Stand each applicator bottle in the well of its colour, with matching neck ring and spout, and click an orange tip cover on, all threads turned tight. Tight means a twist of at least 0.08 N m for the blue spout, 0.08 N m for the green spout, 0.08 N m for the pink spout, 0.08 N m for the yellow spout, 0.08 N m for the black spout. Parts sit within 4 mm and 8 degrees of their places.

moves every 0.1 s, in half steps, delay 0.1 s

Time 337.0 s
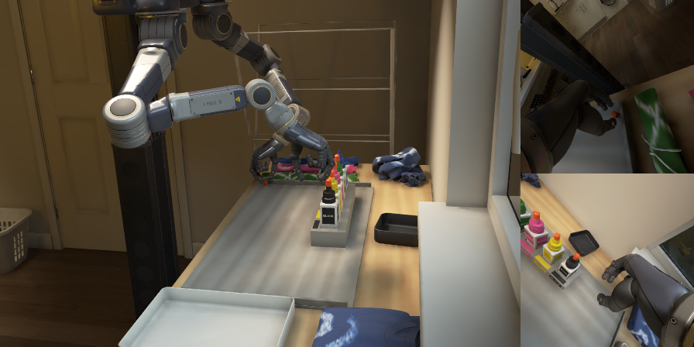C518 R525606580500600500600500504030t515524624i523569625m507570625r490540566l479539560e424563559 L496653716500600500600500504020t515470625i524435626m506435625r490460566l478461560e501562774

L498514501t500495500i500506500m500505500
L498508501t500495500i500506500m500505500
L498504501t500495500i500506500m500505500
Lt500500499i500501500m500506500
Lt500495498i499503499m500502499
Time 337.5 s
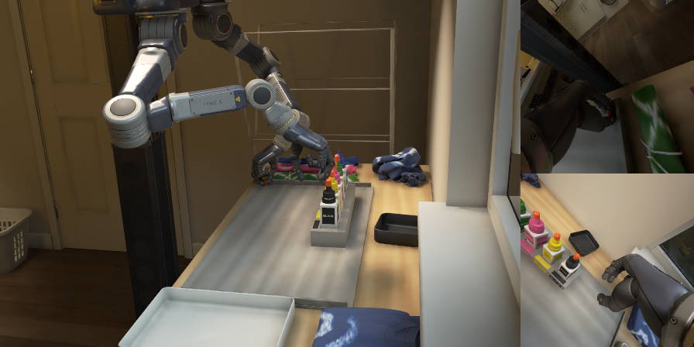C518 R525606580500600500600500504030t515524624i523569625m507570625r490540566l479539560e424563559 L496656717500600500600500504007t515465625i524443626m506442626r490460566l478461560e500564773

Lt501490497i499505498m500502498r500500498l501500498
R498498501 Lt501489497r500500497
L498496501m500503498r500500497l501500497
L500478500t501492498r500500497
L504454495500496500500r500500497l501500497
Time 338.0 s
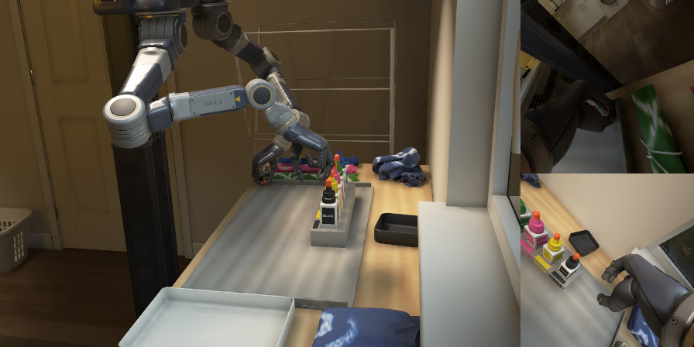C518 R525606580500600500600500504030t515524624i523569625m507570625r490540566l479539560e424563559 L496656717500600500600500504005t515463624i524444626m507442625r490460563l479461557e500564773

L522434482500480500500r500500497
L544422467500464500500e506476512
L558420455500454500500t501491497r500500497l500500498
L566424448500448500500t501490497i498506498m499504498
L568430445500444500500t501489497m499505498r500499498l500499498
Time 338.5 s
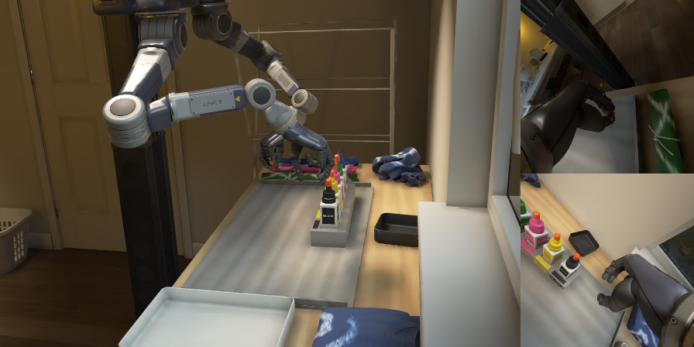C518 R525606580500600500600500504030t515524624i523569625m507570625r490540566l479539560e424563559 L505638710500600500596500527005t515463625i524444626m507443625r491460559l479461554e502559777

L570434444500442500500t501489496i498507497e517490494
L572438443500442500500r499499499l500499499
L575442444499442498500r499499499l500499499
L575446441499440498500
L575450441499438498500e527488482
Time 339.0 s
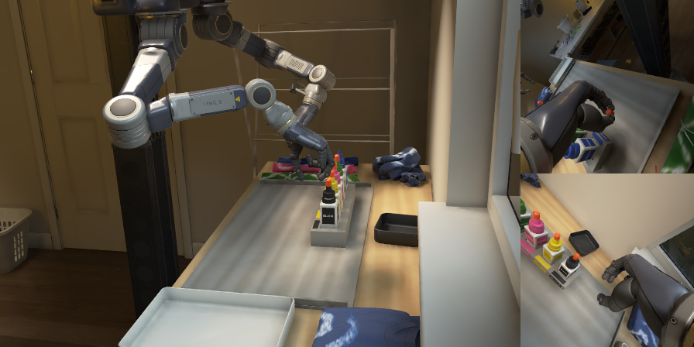C518 R525606580500600500600500504030t515524624i523569625m507570625r490540566l479539560e424563559 L523622696500600500572500570004t515463624i523444625m506443625r490459557l479460552e506557774

L577456440499438498500r500498499l500499499e530484480
L577464440499438498500e532486475
L574478442500440500500e530490471
L568492448499444498500e529492469
L546512463499460498500
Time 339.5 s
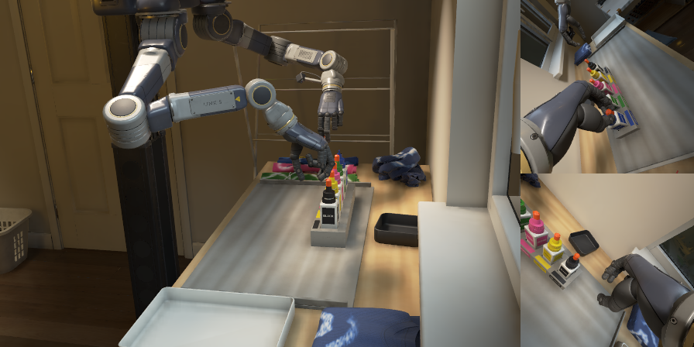C518 R525606580500600500600500504030t515524624i523569625m507570625r490540566l479539560e424563559 L547610677499600500516500599004t515463624i523444625m506443625r490457556l478458551e514553768

L524526481499478498500
L509522495
hold
hold
hold
